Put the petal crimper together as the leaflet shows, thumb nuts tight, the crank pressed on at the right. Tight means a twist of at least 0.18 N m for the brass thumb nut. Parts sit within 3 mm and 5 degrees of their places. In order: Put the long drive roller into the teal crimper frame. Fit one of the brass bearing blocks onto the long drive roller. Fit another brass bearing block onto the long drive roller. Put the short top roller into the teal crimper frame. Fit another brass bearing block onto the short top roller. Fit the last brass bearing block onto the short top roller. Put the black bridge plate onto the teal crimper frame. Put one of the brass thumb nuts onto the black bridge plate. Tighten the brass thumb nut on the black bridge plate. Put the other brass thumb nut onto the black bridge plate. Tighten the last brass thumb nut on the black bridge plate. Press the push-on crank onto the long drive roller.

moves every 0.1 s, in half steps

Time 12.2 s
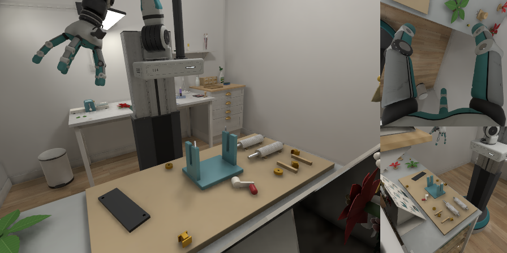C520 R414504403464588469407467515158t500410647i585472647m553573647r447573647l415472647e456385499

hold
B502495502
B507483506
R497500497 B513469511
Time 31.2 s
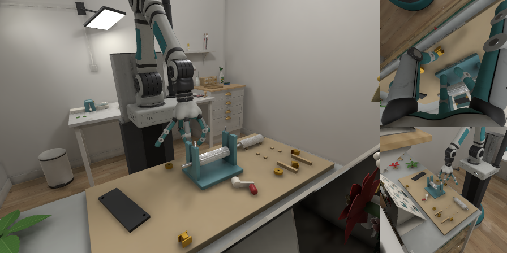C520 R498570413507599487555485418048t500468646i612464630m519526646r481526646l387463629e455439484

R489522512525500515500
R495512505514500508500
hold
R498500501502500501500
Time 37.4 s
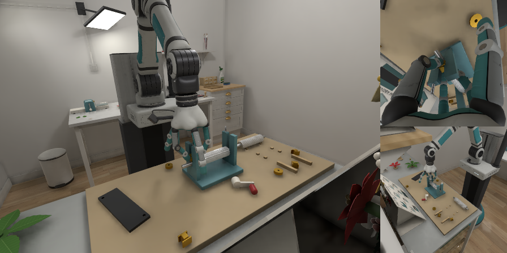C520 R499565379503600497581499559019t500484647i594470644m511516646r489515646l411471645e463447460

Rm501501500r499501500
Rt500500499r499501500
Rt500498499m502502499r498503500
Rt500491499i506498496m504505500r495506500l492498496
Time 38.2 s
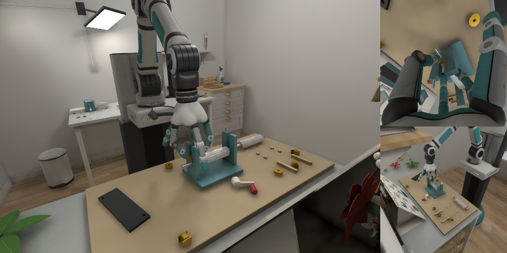C520 R499561379503600497581499559038t500475646i603467637m516522646r484523646l399467639e463446461

R497432495493504496500i508497493r497504500l490497492
R495428486480514491500i505498495m502502500r499501500
R495438466465528483500t500499500i504499497l493498493
R491454438454544471500m499498500
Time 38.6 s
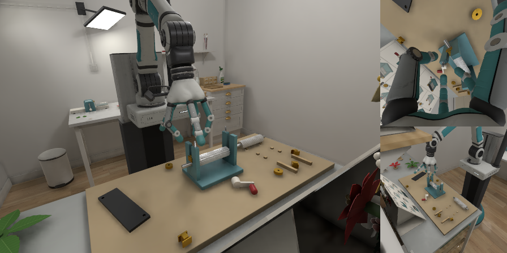C520 R499547375509598482587501549049t500468646i611464630m520527646r481526646l393465634e458442471

R489476416452556463500
R485492407457564458500l496498496
R484510403470570455500
R485530399487574453500l496499496
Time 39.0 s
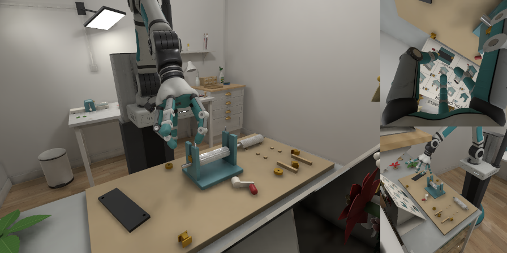C520 R497544355519583448598482506048t500468646i613464629m519526647r481526646l390464632e456442471

R487548401507572456500
R490562413529568466500l497499497
R494566428543562478500l498499498
R496562443548550492500
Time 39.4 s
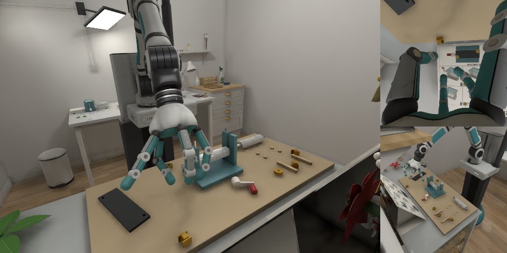C520 R495557335513588455581464453048t500468646i613464629m519526647r481526646l390464632e461452449

R499556456548540498500l496499496
R501550465545532501500
R501546471542526505500
R501540480535520507500
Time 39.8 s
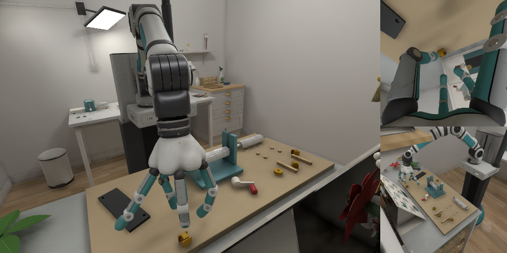C520 R495569328504599486565487425048t500468646i613464629m519526647r481526646l390464632e466472429

R500532485525514507500
R500518492515508504500
R499508498508504502500
hold
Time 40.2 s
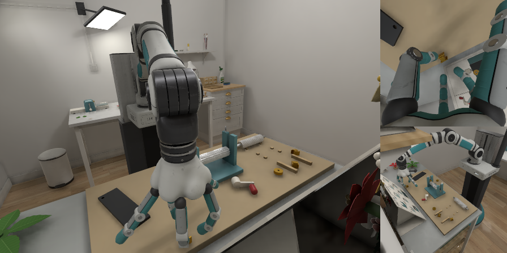C520 R495574326500600499559499419048t500468646i613464629m519526647r481526646l390464632e469484421

R499500502500500500500
R499498502
hold
Rl497499497
R498510501t500503500m498497500r502497500
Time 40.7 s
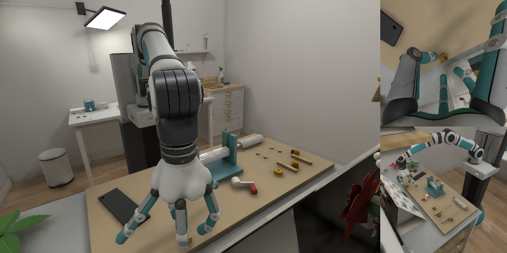C520 R495574326500600500559500419048t500468646i613464629m519526647r481526646l390464632e469485421

R498532501500502500500t500504500m497496500r503496500
R498540501t500504500
R499534502500502500500t500504500m497496500r503496500
R499520502t500504500m497496500r503496500
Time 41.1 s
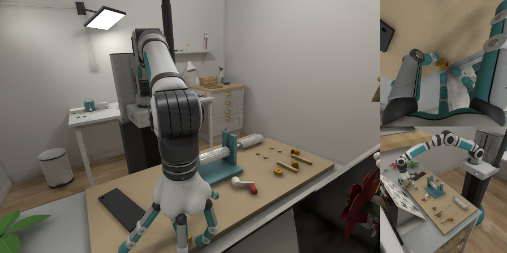C520 R495582326500600500558501419039t500472646i613464629m516522647r484522646l389464631e469488419

Rt500504500m497496500r503496500
Rt500504500m497496500r503496500
Rt500504500m497496500r503496500
Rt500504500m497496500r503496500
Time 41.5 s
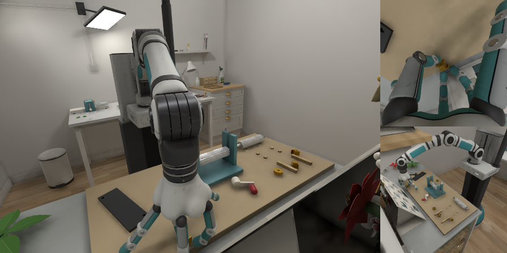C520 R495583326500600500558500418028t500477646i613464629m513517647r487517647l389464631e469488419

Rt500504500m497496500r503496500
Rt500504500m497496500r503496500
Rt500504500m496496500r503496500
Rt500499500m496495499r504495499
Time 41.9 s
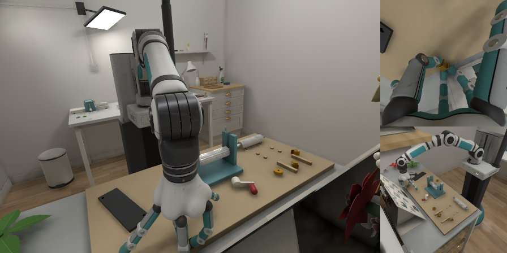C520 R495583326500600500558500418019t500481647i613464629m510514648r490514647l389464631e469488419

Rt500504497m497496497r503496497l498499498
Rt500511494i497501503m495492494r505492494l501500501
Rt500519490i494502505m494489492r507489492l504501504
Rt500518490i494502505l507502506
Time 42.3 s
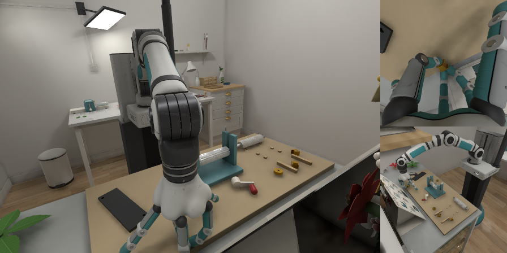C520 R495583326500600500558500418015t500482646i611464631m507512646r492512646l390464632e469488419

R498492501i494502505m495489493r506489493l507502506
R498482501i494502505m495488493r505488493l506502505
R499466504495502497500i494502505l505502504
R502452509487508495500i494502504
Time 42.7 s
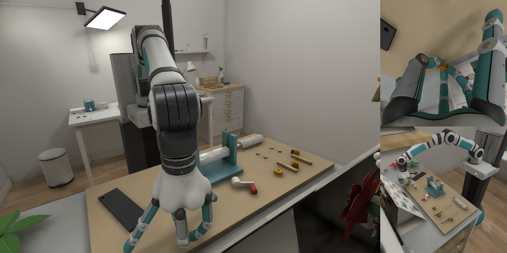C520 R495578326501600497557497418014t500482646i602467638m507512646r493512646l398467639e469485421

R506442518479514493500
R509438527470522488500i497501502m496488493r504487493
R512436534465526485500i495502503
R514432541462530478500
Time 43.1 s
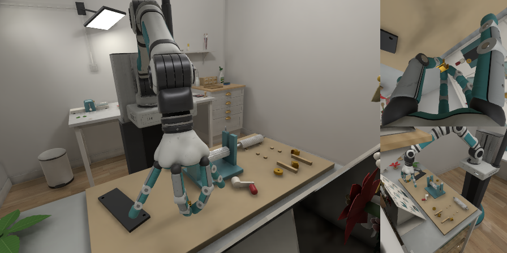C520 R498565331509596474541472413014t500482646i597469641m507512646r492512646l400468640e466465434

R518426548461538469500
R520422557462546463500i497501502m497487493r504487493l501500500
R527424569472552456500
R535426579485554448500
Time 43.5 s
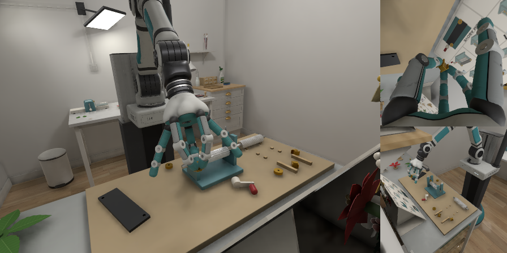C520 R503550342519583448503447415014t500482646i594470643m508512646r492512646l401468641e461448458

R541434589500556446500i499500500m497487493r503487493l504501502
R546446599516556448500l505502503
R548466601532554457500m498487493r502487493l506502503
R548484601545552468500i498500501l505502503
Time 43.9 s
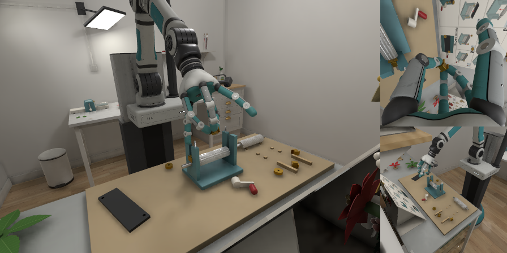C520 R514538365526581448445468423014t500482646i593470644m508511646r492511646l406470643e457440477

R550500602556550482500
R552512602563548496500i497501501l504501502
R549526596564542508500
R544534584558534517500m499487494r502487493l501500500
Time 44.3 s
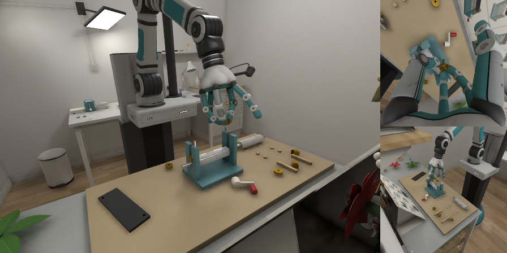C520 R525542387513597480420498440014t500482646i589471645m508511645r492511646l410471645e461441477

R535534565546524520500i499500500l501500500
R521530545530514518500
R511522528519508513500
R504512516511504507500r501486493
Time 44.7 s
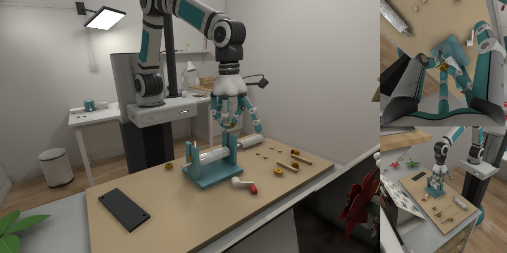C520 R529549396500600499414500448014t500482646i589471645m508511646r492511646l411471645e469445470

hold
R498500501
hold
hold
Rt500517490m500487494r500486494
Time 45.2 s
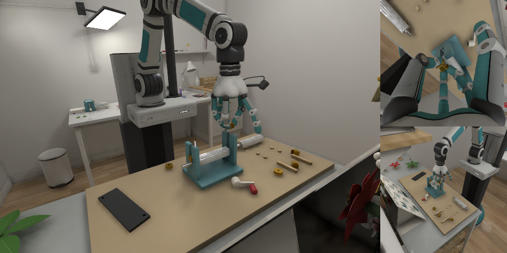C520 R530549397500600500414500448014t500482646i589471645m508511646r492511646l411471645e470445469

hold
hold
R498504499503500497500
R496512499505500495500
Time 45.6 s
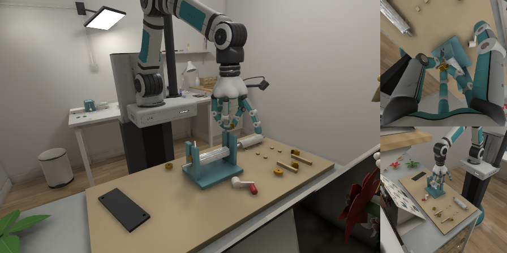C520 R530550397501600501414501448014t500482646i589471645m508511646r492511646l411471645e470445469

R494518498505500497500
R496522499503500497500
R498524499t500518489m501487494r500486493
R496526501
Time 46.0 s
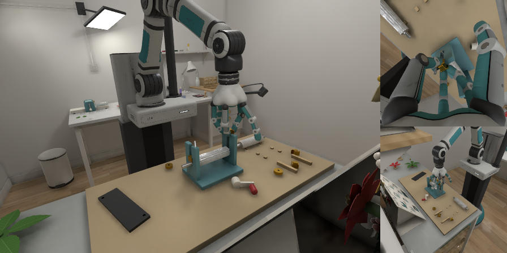C520 R529555396503600503414504448014t500482646i589471645m508511646r492511646l411471645e471446466

R498534501
R498540501
R498538501
R498530501m502487494r499486493
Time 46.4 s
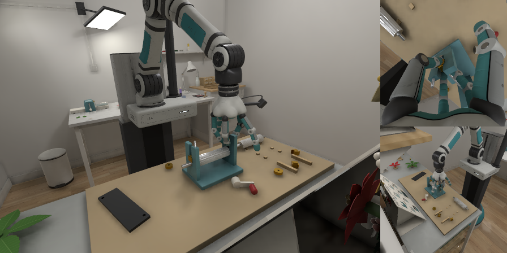C520 R529564396503600503414504448014t500482646i589471645m508511646r492511646l411471645e473448463

R498516501
hold
hold
hold
R498500499t500509495m500494498r500494498
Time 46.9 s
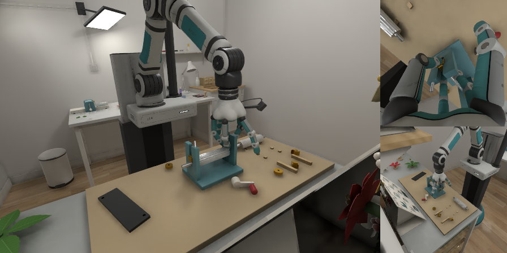C520 R529565397503600503414504448015t500482646i589471645m508511646r492511645l411471645e474449463

R498502499t500499500m500499500r500499500
R498502501m501500500r500501500
Rm501501500r499501500
Rt500500499
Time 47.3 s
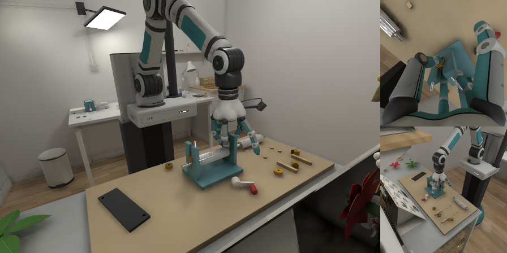C520 R529565396503600503414504448017t500480646i589471645m508512646r492512645l411471645e474449463

Rt500499499i502500499m502502500r498502500l498500499
Rt500495500i503499499m505505501r495505501l497499499
R498494501t500497500m505504500
R498478501t500494501i510497495m508508501r492509502l491497495
